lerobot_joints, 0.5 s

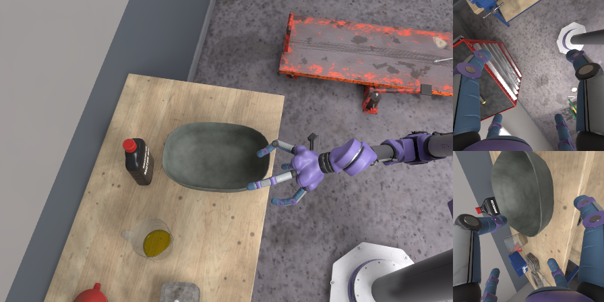R joints -2 23 137 35 -95 -72, 586 -329 1058, 82 -11 -56, -20 87 -46, 133, tips 0 -72 179, 122 0 173, 1 80 179, -119 0 174. L joints 1 131 71 -98 130 -151, 432 663 1404, 0 0 -100, 0 -100 0, 195, tips 0 110 179, 110 0 179, 0 -110 179, -110 0 179. Camera 707 98 2187, 0 -42 -91, -99 10 -5
{"right_j1.pos": -1.6, "right_j2.pos": 22.5, "right_j3.pos": 136.5, "right_j4.pos": 34.9, "right_j5.pos": -95.4, "right_j6.pos": -72.5, "right_grip.pos": 68, "right_thumb_x.pos": 0.0, "right_thumb_y.pos": -72.1, "right_thumb_z.pos": 178.6, "right_index_x.pos": 121.6, "right_index_y.pos": 0.4, "right_index_z.pos": 172.6, "right_middle_x.pos": 0.5, "right_middle_y.pos": 80.2, "right_middle_z.pos": 179.4, "right_ring_x.pos": -119.1, "right_ring_y.pos": 0.5, "right_ring_z.pos": 174.1, "left_j1.pos": 1.0, "left_j2.pos": 130.7, "left_j3.pos": 71.2, "left_j4.pos": -97.9, "left_j5.pos": 129.6, "left_j6.pos": -151.3, "left_grip.pos": 100, "left_thumb_x.pos": 0.0, "left_thumb_y.pos": 109.8, "left_thumb_z.pos": 178.8, "left_index_x.pos": 109.9, "left_index_y.pos": 0.0, "left_index_z.pos": 178.8, "left_middle_x.pos": 0.0, "left_middle_y.pos": -109.9, "left_middle_z.pos": 178.8, "left_ring_x.pos": -109.9, "left_ring_y.pos": 0.0, "left_ring_z.pos": 178.8}

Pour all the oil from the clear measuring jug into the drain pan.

{"right_j1.pos": 17.4, "right_j2.pos": 17.3, "right_j3.pos": 120.0, "right_j4.pos": 55.0, "right_j5.pos": -103.2, "right_j6.pos": -45.3, "right_grip.pos": 68, "right_thumb_x.pos": 0.0, "right_thumb_y.pos": -72.0, "right_thumb_z.pos": 178.5, "right_index_x.pos": 121.7, "right_index_y.pos": 1.0, "right_index_z.pos": 172.5, "right_middle_x.pos": 0.6, "right_middle_y.pos": 80.4, "right_middle_z.pos": 179.3, "right_ring_x.pos": -119.0, "right_ring_y.pos": 0.4, "right_ring_z.pos": 174.2, "left_j1.pos": 1.0, "left_j2.pos": 130.7, "left_j3.pos": 71.1, "left_j4.pos": -97.9, "left_j5.pos": 129.6, "left_j6.pos": -151.3, "left_grip.pos": 100, "left_thumb_x.pos": 0.0, "left_thumb_y.pos": 109.8, "left_thumb_z.pos": 178.8, "left_index_x.pos": 109.9, "left_index_y.pos": 0.0, "left_index_z.pos": 178.8, "left_middle_x.pos": 0.0, "left_middle_y.pos": -109.9, "left_middle_z.pos": 178.8, "left_ring_x.pos": -109.9, "left_ring_y.pos": 0.0, "left_ring_z.pos": 178.8}
